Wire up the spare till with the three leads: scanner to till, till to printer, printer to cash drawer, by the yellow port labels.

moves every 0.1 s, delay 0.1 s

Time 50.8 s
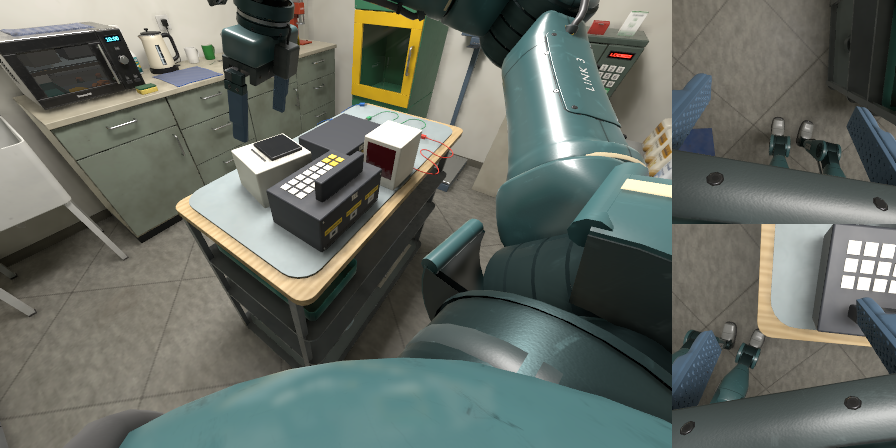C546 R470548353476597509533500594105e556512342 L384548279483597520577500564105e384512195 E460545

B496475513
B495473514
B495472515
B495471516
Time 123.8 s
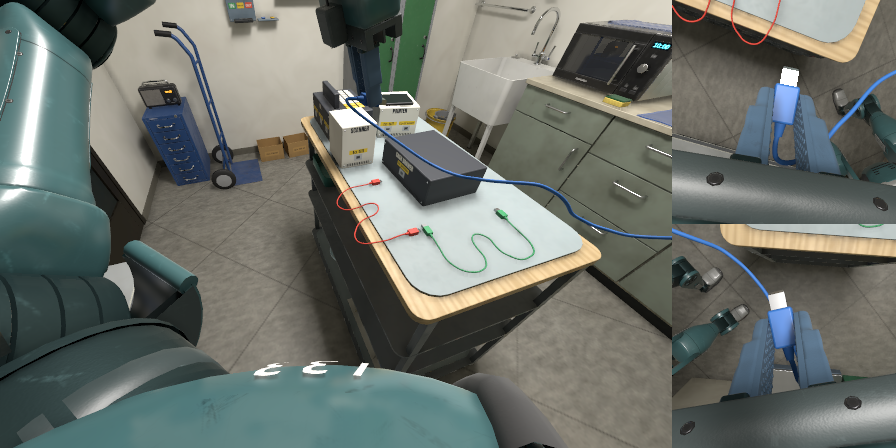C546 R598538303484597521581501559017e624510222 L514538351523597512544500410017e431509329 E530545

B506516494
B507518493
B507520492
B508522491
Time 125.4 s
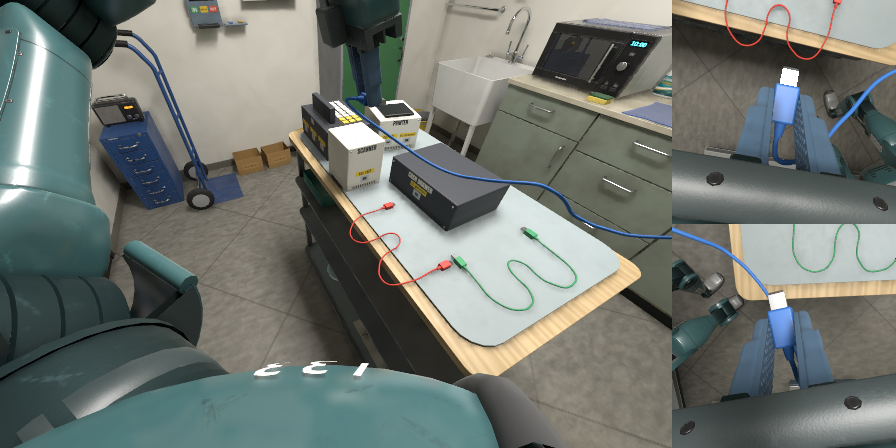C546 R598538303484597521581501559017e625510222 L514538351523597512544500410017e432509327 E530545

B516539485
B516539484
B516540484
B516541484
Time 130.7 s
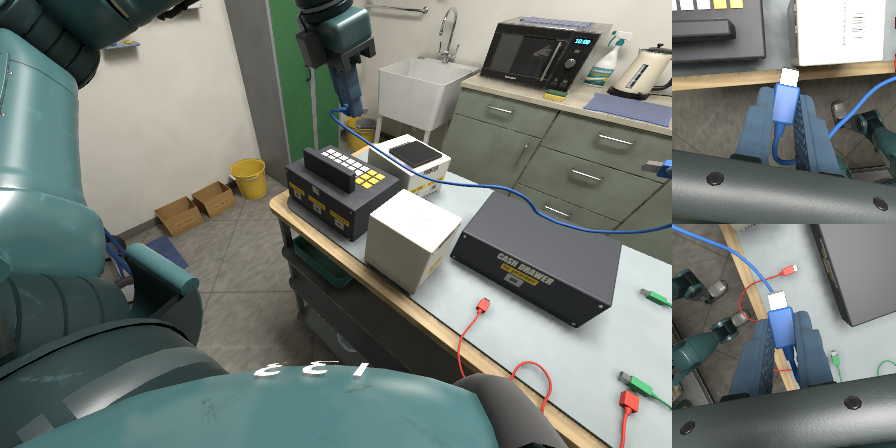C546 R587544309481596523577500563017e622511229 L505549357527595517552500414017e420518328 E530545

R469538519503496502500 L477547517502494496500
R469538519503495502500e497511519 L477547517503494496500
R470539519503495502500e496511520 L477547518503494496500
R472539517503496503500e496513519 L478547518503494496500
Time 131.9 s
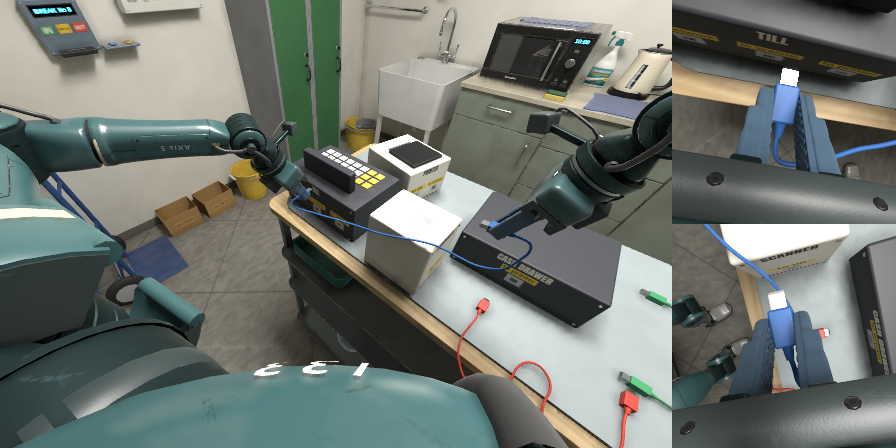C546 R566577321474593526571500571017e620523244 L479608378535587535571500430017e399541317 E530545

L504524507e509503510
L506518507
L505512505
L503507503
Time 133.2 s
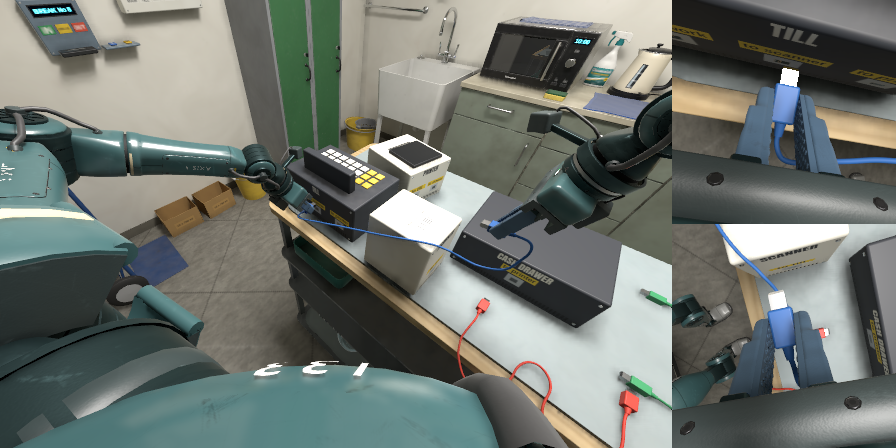C546 R566577321474593526571500570017e620523244 L481622382535587536571500430017e405543322 E530545

L500516504
L501509504
L502503503
hold
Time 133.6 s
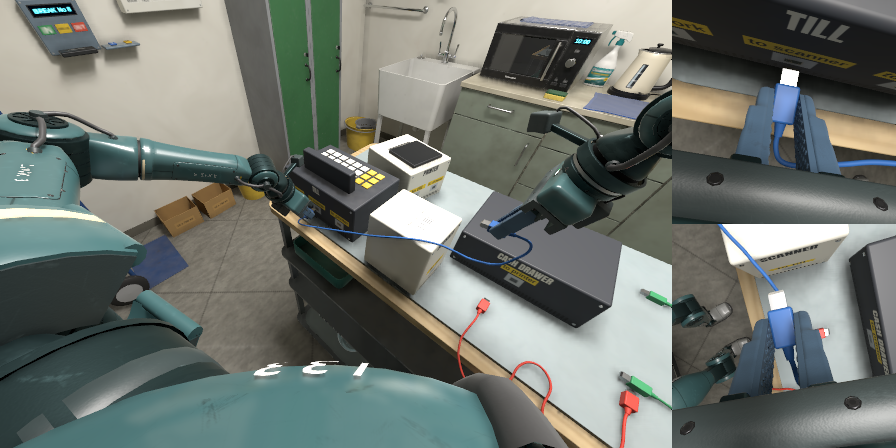C546 R566577321474593526571500571017e620523244 L481626383534587536572501430017e407544324 E530545

hold
hold
L501500502
L503501503
L504501503
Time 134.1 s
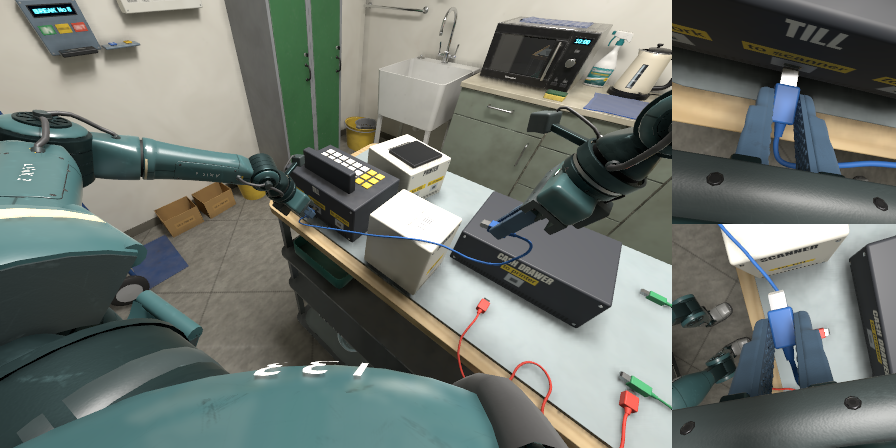C546 R566577321474593526571500571017e620523244 L482627384534587536572501430017e408544324 E530545

L503500503
hold
hold
R500500500
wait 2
L502500503
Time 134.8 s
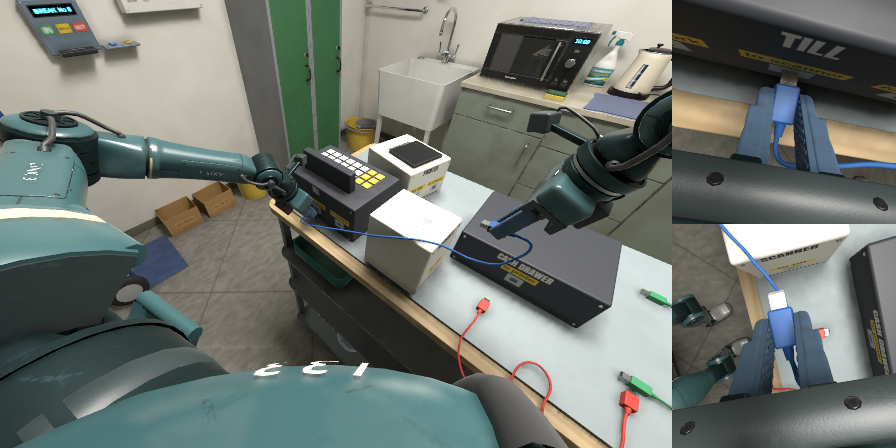C546 R566577321474593526571500571017e620523244 L482627384534587536572501430017e409545325 E530545

L504500505501500499500
L507500507502500499500
L508500508502500499500
L508500508
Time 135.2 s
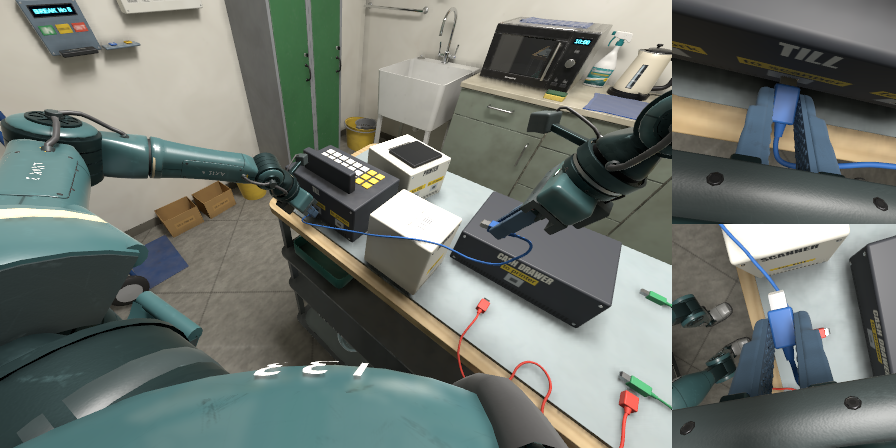C545 R566577321474593526571500571017e620523244 L484627386534587536572501430017e411545326 E530545

L508500509501500498500
L507500507
hold
hold
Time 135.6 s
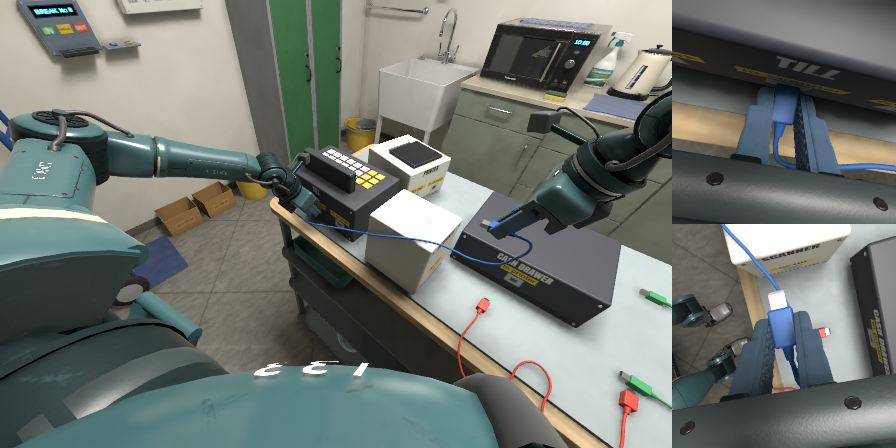C545 R566577322474593526571500571017e620523244 L485627387535587536572500430017e411545327 E530545

L504500504
L503500502501500499500
L501500500
L499500499500500500500
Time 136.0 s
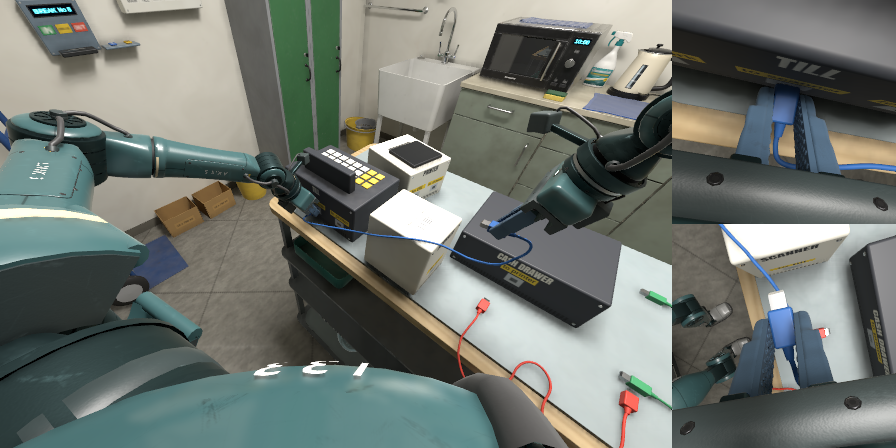C546 R566577321474593526571500571017e620523244 L484627386535586536572501430017e410545326 E530545

hold
hold
hold
R495501496501500501500 L499500498500500500515
R488502490502499502500 L499499498
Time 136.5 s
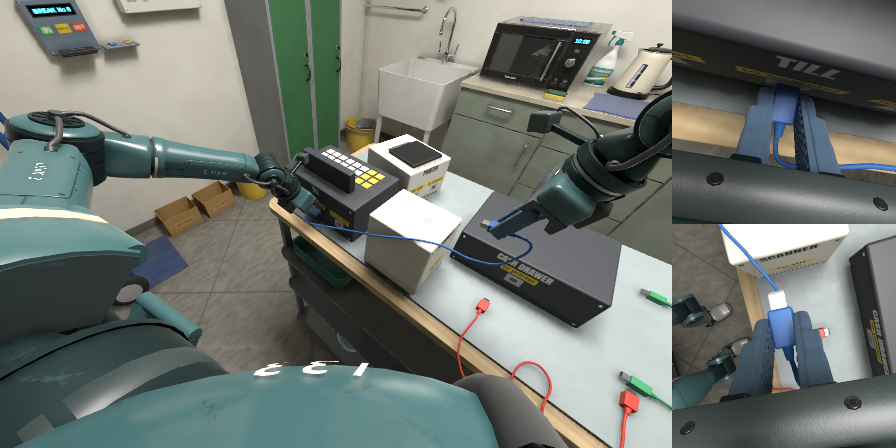C546 R566577321474593526571500570017e620523243 L484627386535586536572501430018e410545326 E530545

R478505481504499504500 L499496499
R470508475505499505500 L499491499
R468515473506499506500e506504489 L498483497e494491496
R472522475505499505500 L497474496
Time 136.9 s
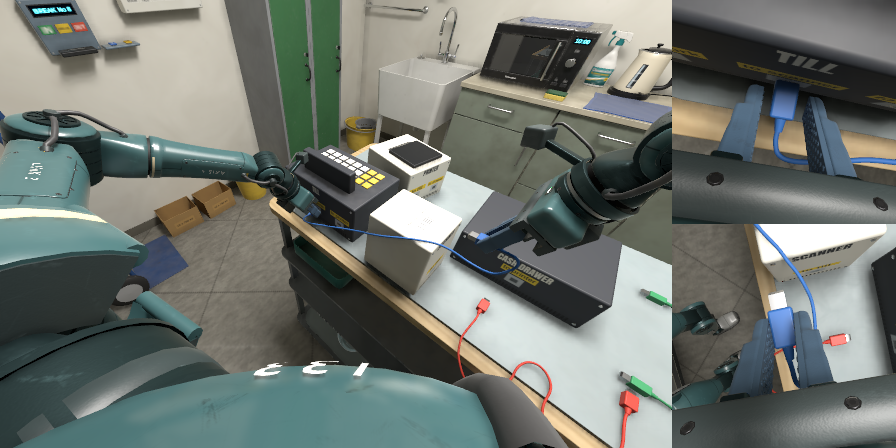C546 R556580313468589532570500571017e623524239 L483624385535586536572501430032e408543325 E530545

R482533484503500504500 L496466497
R493542493502500502500 L497460497
R506543504 L501456496
R517535514 L507454495499501500491
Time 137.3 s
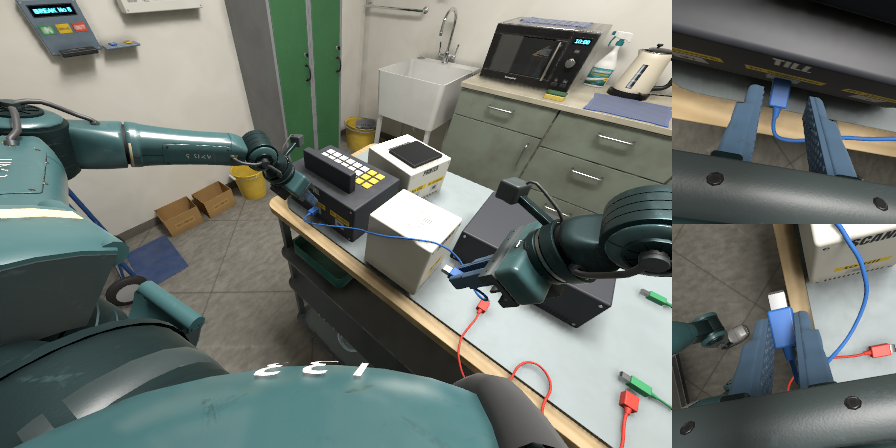C546 R550597308464586535570500572017e624532239 L482607384535586536572501430032e404539321 E530545

R527523525 L516458491498503501500
R533514533500500500500 L526463486498505502484
R532512534e497509508 L536468481498506503500e520485514
R527514529e496509509 L541473478497506503500e524483516
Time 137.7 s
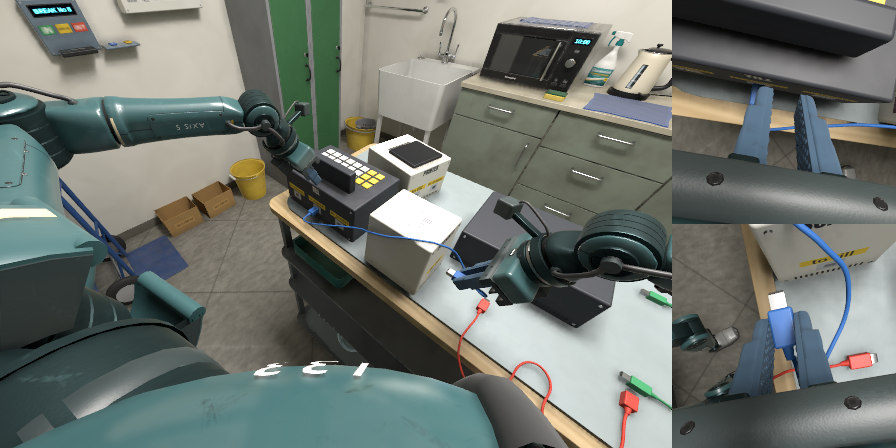C546 R563605320464586535570500572017e624538241 L493590378535588532567500426014e408535324 E530545

R515518521e495511510 L543479477497507503500e528485517
R505521514e494512510 L544483476497507503500e532486517
R498521509 L546489475498507504500e536487517
R496518507 L548495474498508504500e541490517
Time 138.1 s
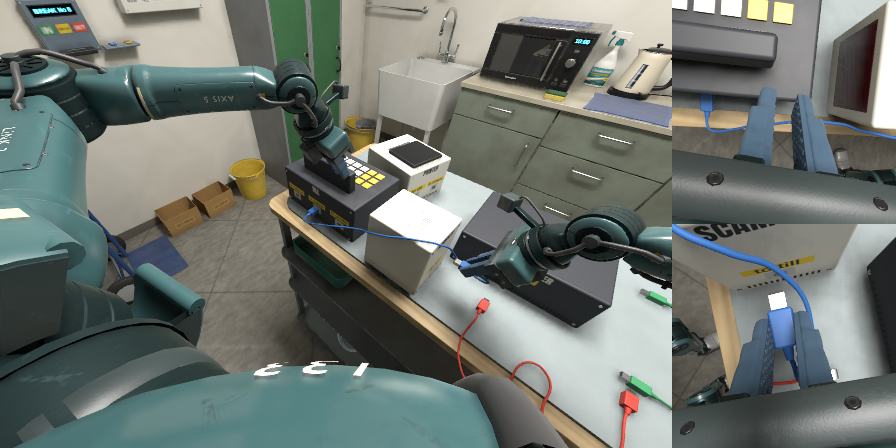C546 R566613327464586535570500572017e621543245 L511583368533591525560500420014e421528331 E530545

R495513505 L549499474497508503500e544491515
R496508503 L546502476497507503500e544492512
L541505479498507503500
L534509482498506503500
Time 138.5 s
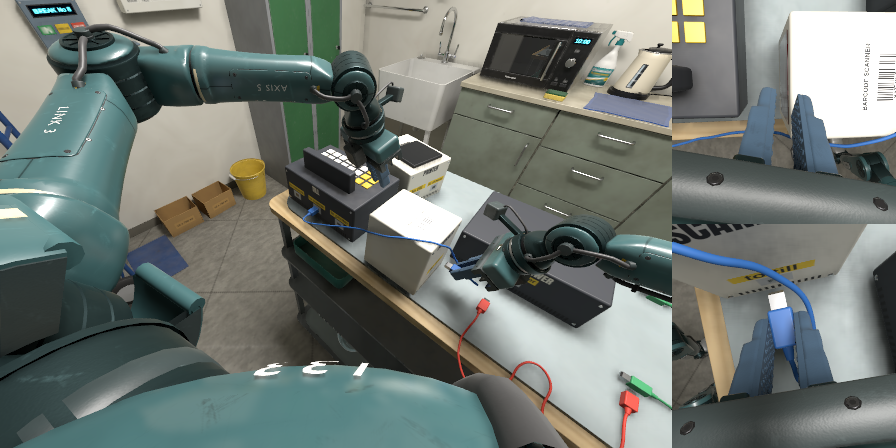C546 R564617328464586535570500572017e620545248 L529583359531593519552500414014e439525337 E530545

R500499501 L522514488
L510518494500502500500
L503519498500501500500
R500500500 L501517500
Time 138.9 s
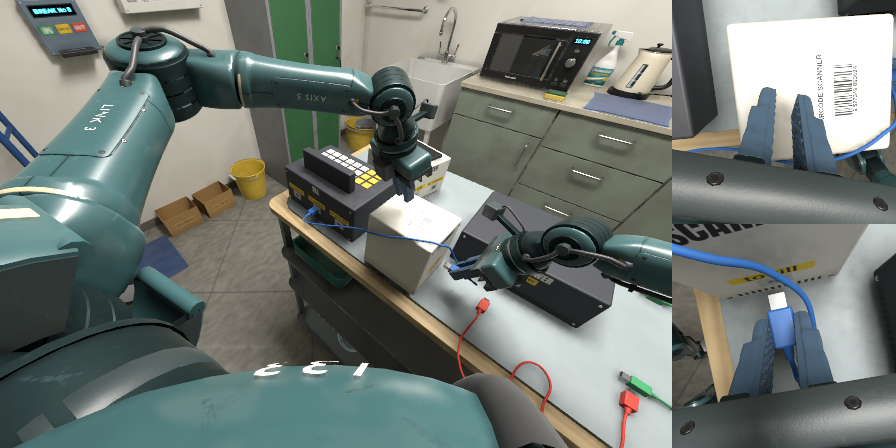C546 R564617328464586535570500572017e620545248 L537590355530594516547500412014e446528338 E530545

L500514501
L500511500
L499507500
L500504500
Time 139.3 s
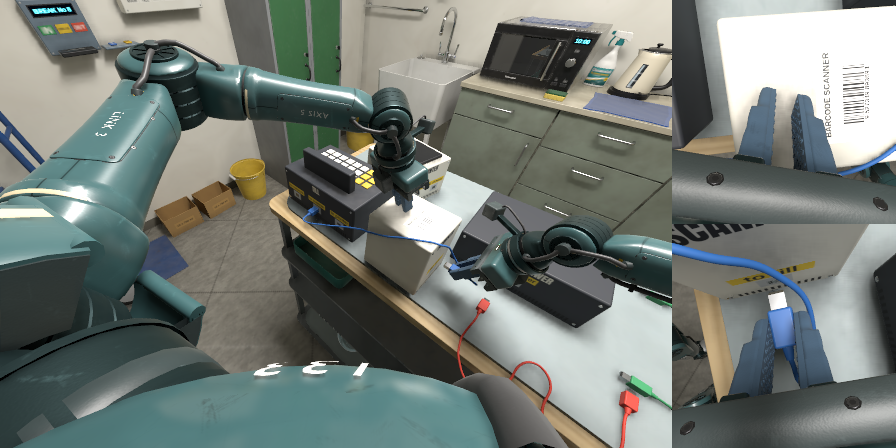C546 R564617328464586535570500572017e620545248 L537595355530594516547500412014e447530339 E530545

L500502500
hold
L500501500
hold
R500501500
R498506501 L500503500
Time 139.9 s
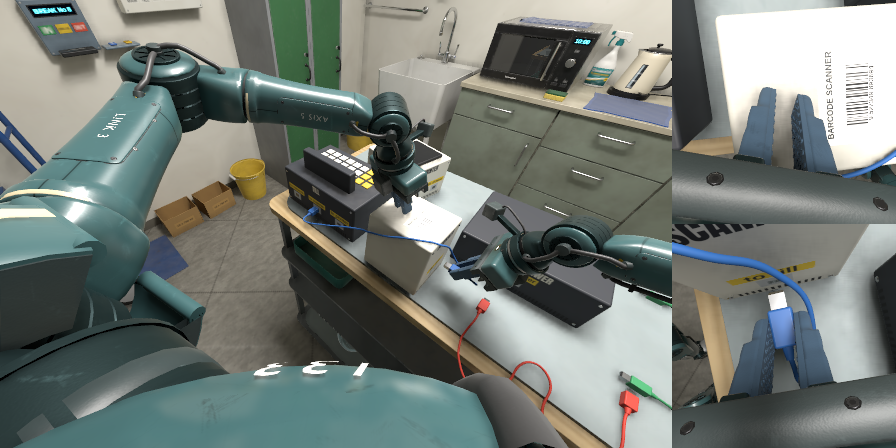C546 R564617328464586536570500572017e620545248 L537595355530594516547500412014e447530339 E530545

R497512502 L500505500
R495519503500501501500 L500508500
R494522504 L500510500
R495518505
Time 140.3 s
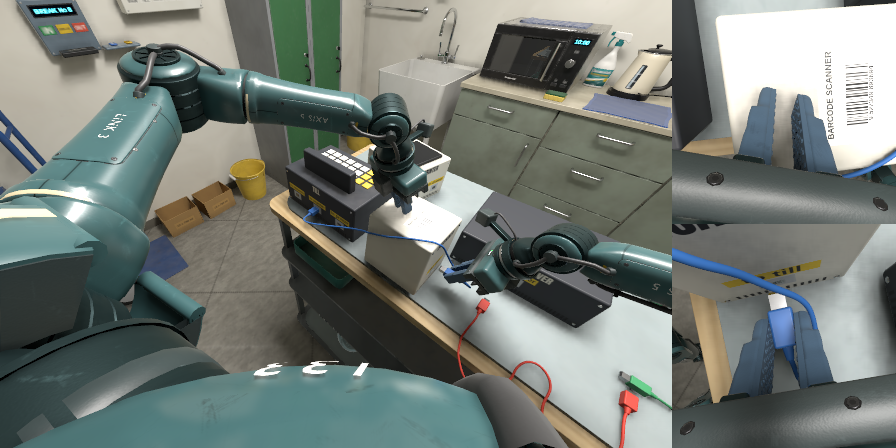C545 R562624330464586536570500571017e618549250 L538595355531594517547501412014e447531339 E530545

R497509505500501500500
R499504503
R500502501500500500500
hold
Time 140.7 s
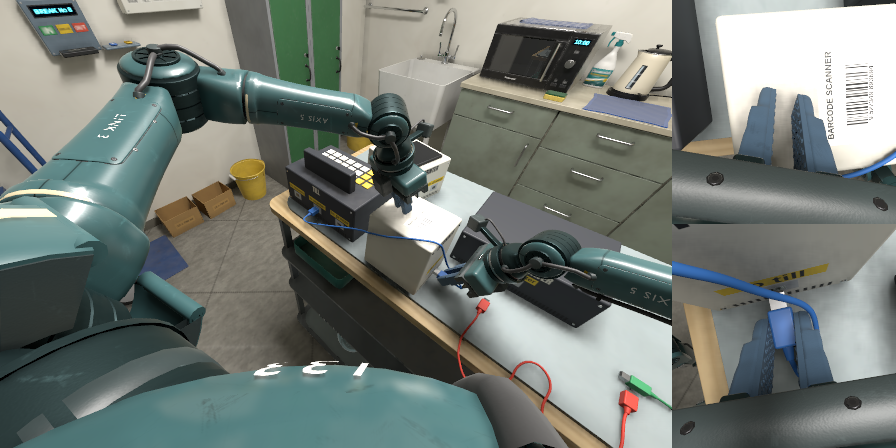C545 R561626331464586537571500571017e617550252 L538595355531594517547501412014e447531339 E530545

hold
R500501502 L500508500
R500501503 L500507500
R499501504
R498501504
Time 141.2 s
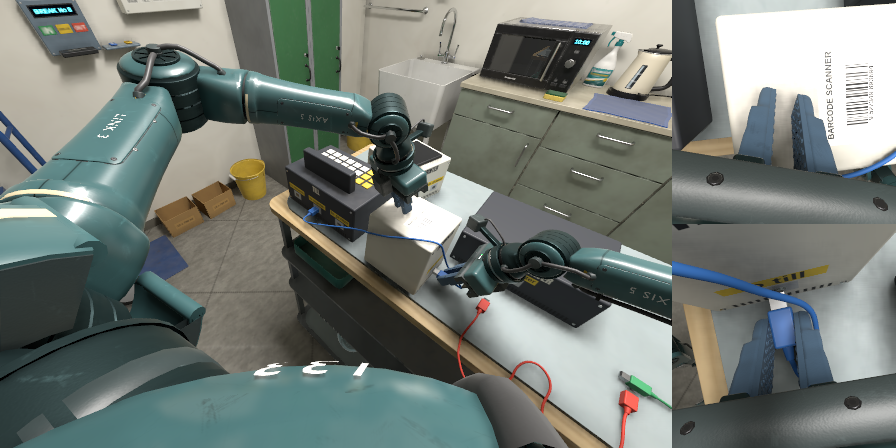C546 R561626331464586537571500571017e617550252 L537595355530594517547500412014e446530339 E530545

R498501503
R498501503500500501500
hold
hold
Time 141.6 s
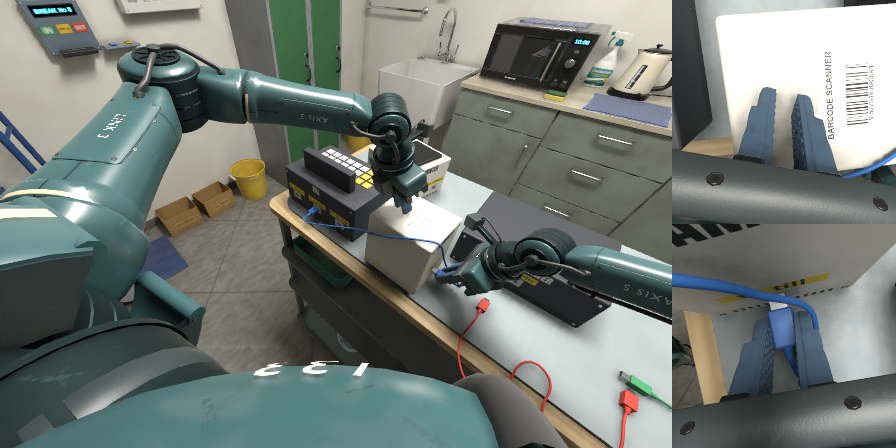C545 R560626332463586536571500571017e616551253 L537595355530594517547501412014e446530339 E530545

R498500503
R496500505
R493500507501500501500
R492500508501500502500
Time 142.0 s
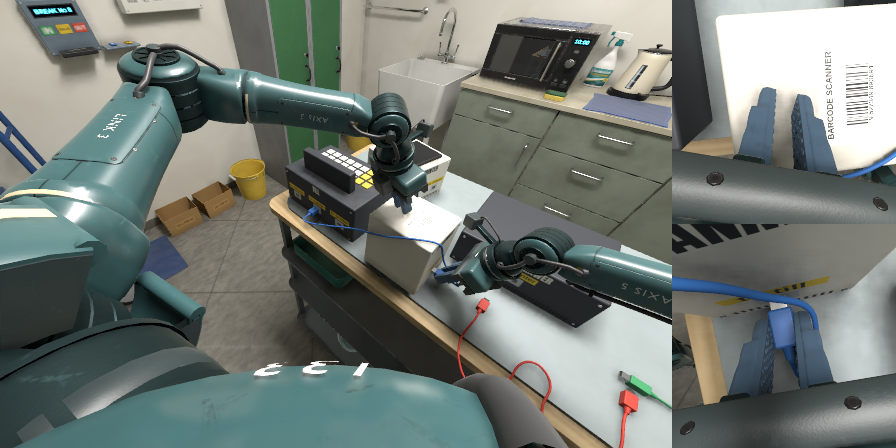C545 R560626333464586536571500571017e615551254 L537595355530594517548501412014e446530339 E530545

R491500508
R491500509
hold
R493500506502500502500
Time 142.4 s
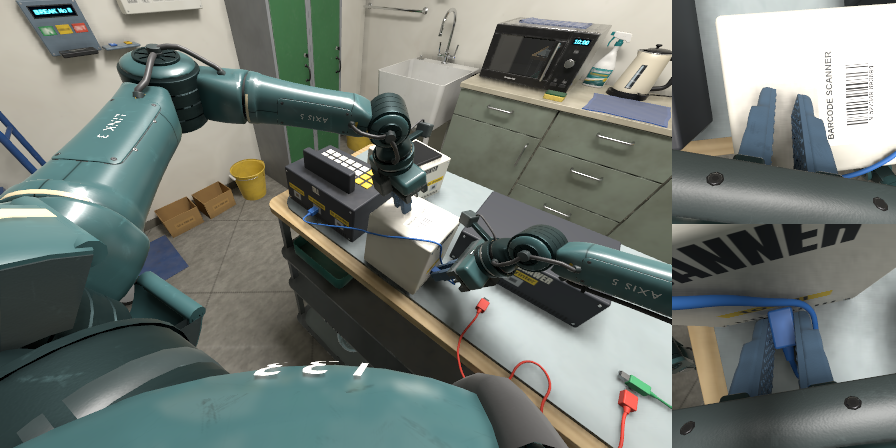C545 R558626334463586536571501571017e614551255 L537595356530594517548501412014e446531339 E530545

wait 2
R495500505501500501500
R497500503
R499500501500500501500
R501500499
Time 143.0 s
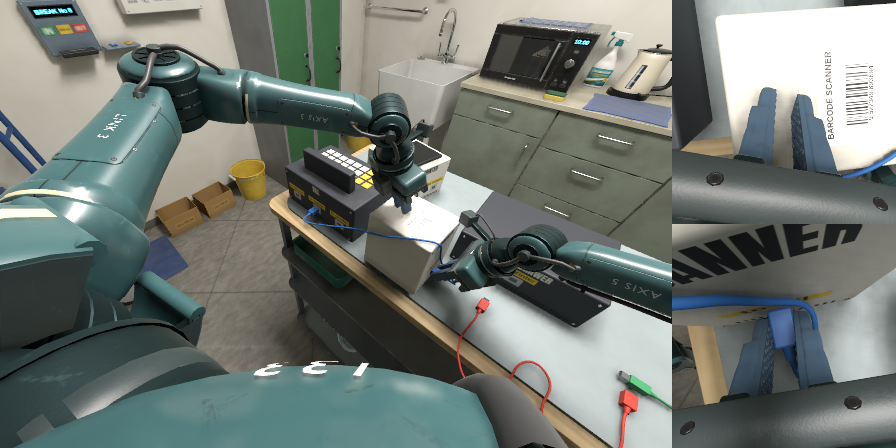C545 R559626334463586536571501571017e615551254 L537595355530594517548501412014e446530339 E530545

hold
hold
R501500499500500500510
hold
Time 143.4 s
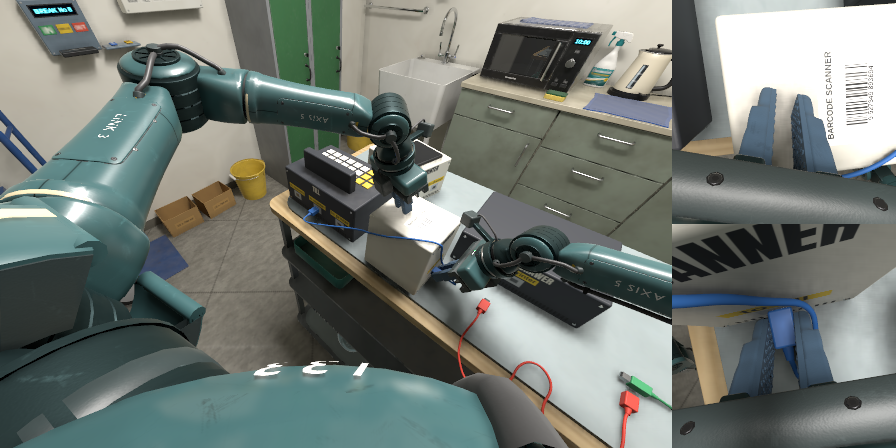C546 R559626333463585536571501571017e615551254 L538595355530594517547500412014e447530339 E530545

hold
hold
hold
R502499500
R503495498 L500506500
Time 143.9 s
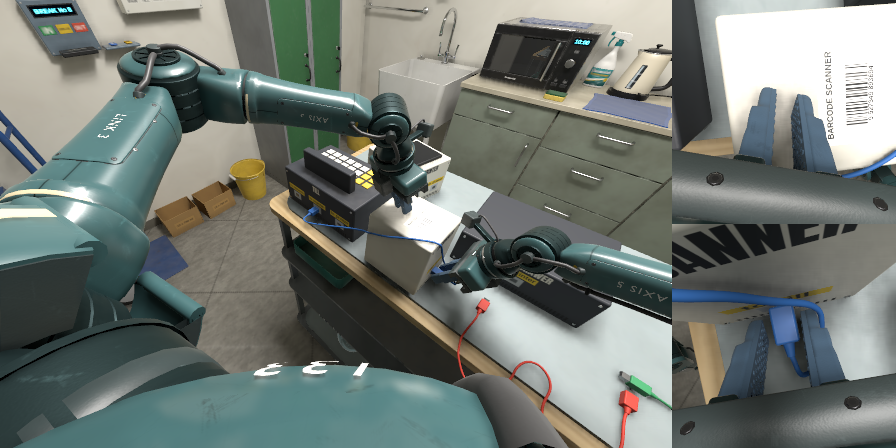C545 R559626333463585536571501571027e616551253 L538595355530594517548500412014e447530339 E530545

R505489496 L500503500
R507483494 L500498500
R509478492 L500487500500500500500
R509476491e510484488 L500475499e499487498
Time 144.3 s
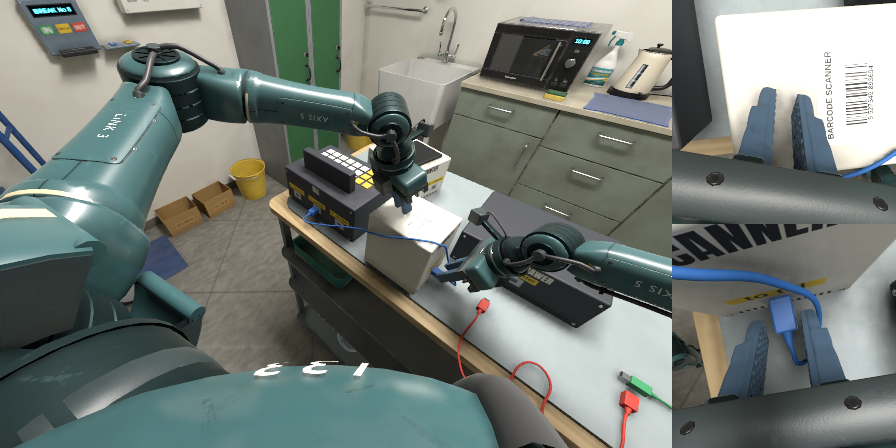C546 R562619330463585536571501571027e619547249 L537593355530594516548500412014e446529338 E530545

R510473490500501500500e509481487 L502468497500499499500e499483497
R511472489500504500500 L506467494500499499500
R517478485500510500500 L515475487501497499500
R524486479500517500500 L524484479502495498512
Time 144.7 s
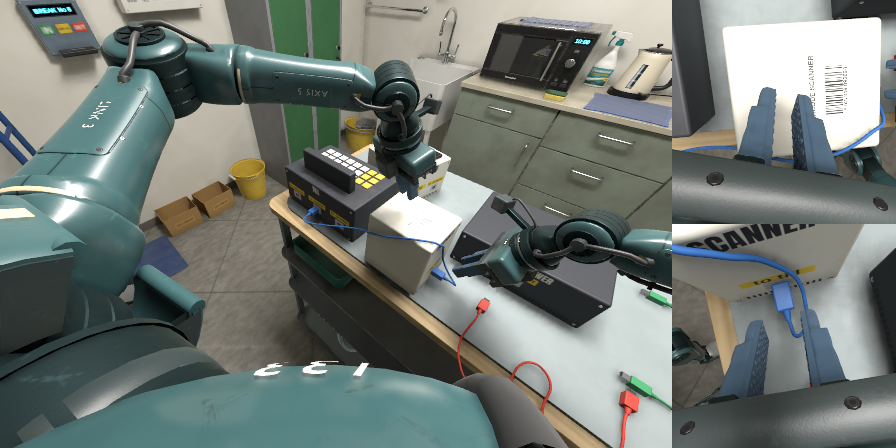C546 R567608325466585539576500565027e623540242 L540580352531593518550500413014e448523337 E530545

R533497472500524500500 L533495471502494497500
R538505468500528500513 L539502467502493496520
R540509466499529500500 L541507465502492496500
R541510465499530500522 L540508466502492496517e545494492
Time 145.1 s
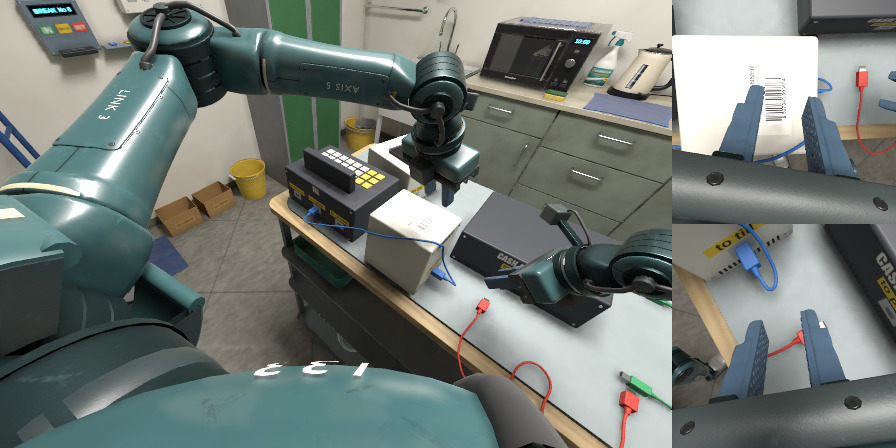C546 R582608312483586549594500533039e629538225 L556580339533591524558500419039e463521337 E530545

R541510464499531500500 L538512467502493497500
R541510464500531500500 L536518470503493497500
R541510464500531500500e503505461 L531528474502494497500
R541509463499531500500 L526537478502495497500
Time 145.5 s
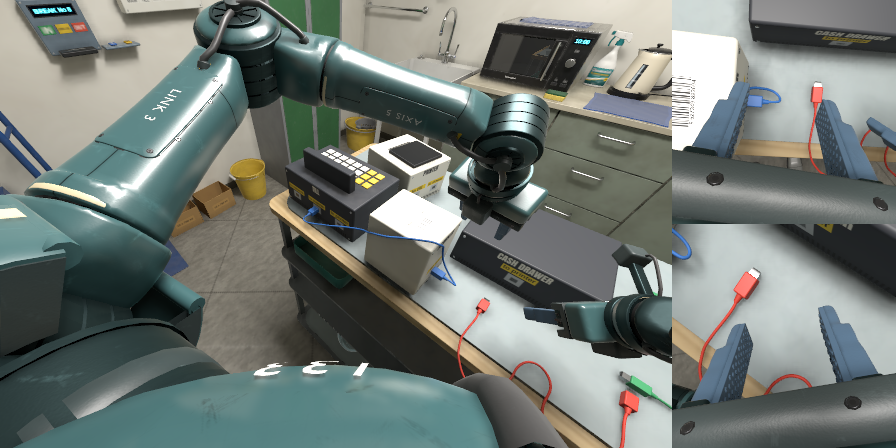C546 R600612297506586551599500488052e632541208 L571588326534589531566500425052e482522332 E530545

R541509463499531501500 L521544482501496498500
R541509463500531501500 L518547485501497498500
R539511463500529500500 L514549488501497499500
R534511467499526500500 L511548491501498499500e520527491
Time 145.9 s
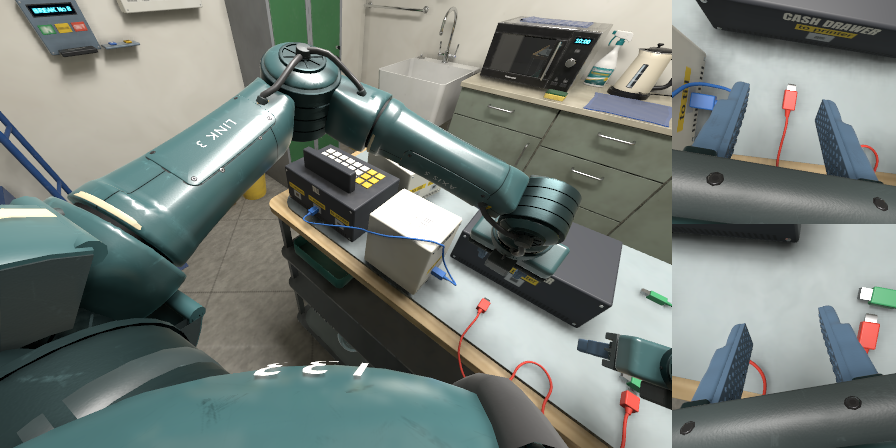C546 R615615283524586545587501451052e631543193 L578604320535587534569500428052e494533328 E530545

R526513474499521500500 L507542494e515522492
R518515483500514500500 L504533497
R510514491500507500500 L502522499500499500500
R504508497 L501511499
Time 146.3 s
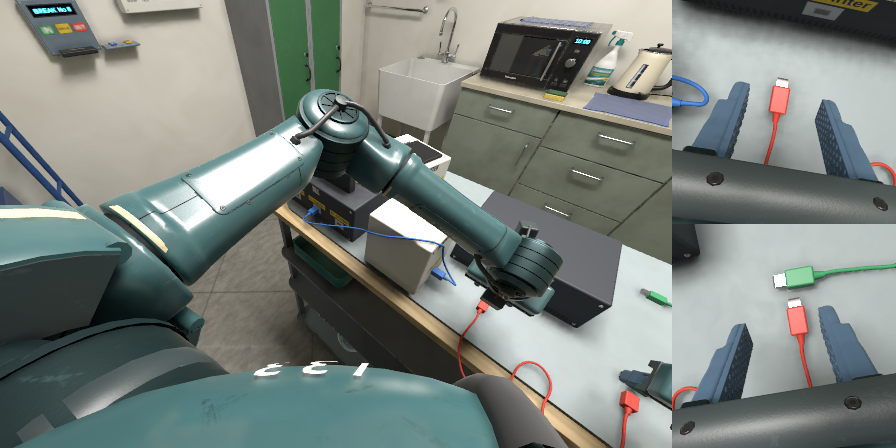C546 R625621273535587536571501430052e630545189 L581621318535587535570500429052e499541326 E530545

R499504500 L499505500
R499502500
hold
hold
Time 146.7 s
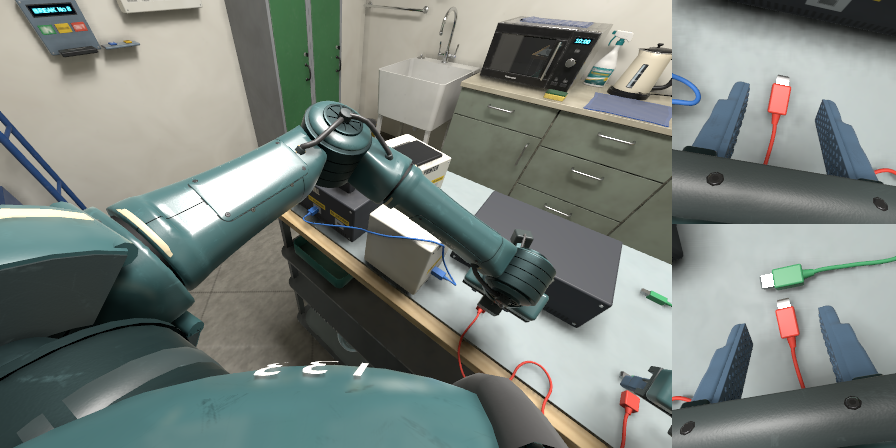C546 R626623273535587536571501429052e630545189 L581623317535587535571500430052e499542326 E530545

R500501501500500500480 L501501500500500500480
R500503501 L501503500
R501507501 L501507501
R502510501499499500500 L501511501501500499500
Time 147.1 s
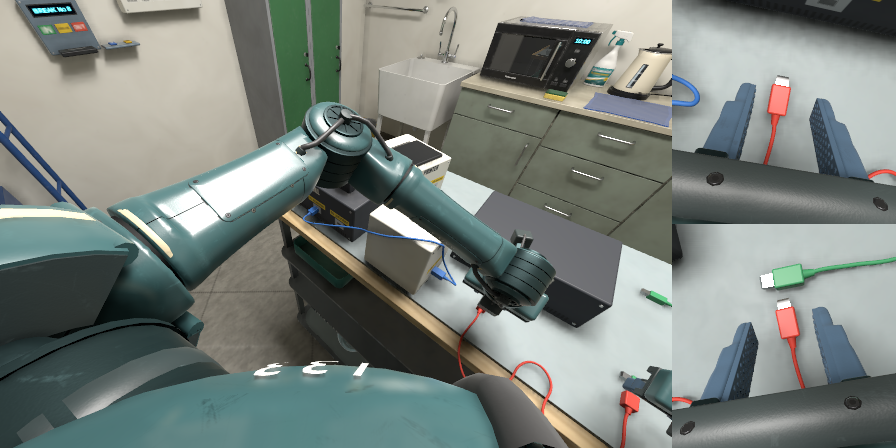C546 R626624273535587536571501429034e630545190 L581624317535587535571500430034e500543325 E530545

R502512502 L501513501
R501513502e502500508 L501514500
R500513501 L501514500
R500511501 L500513500
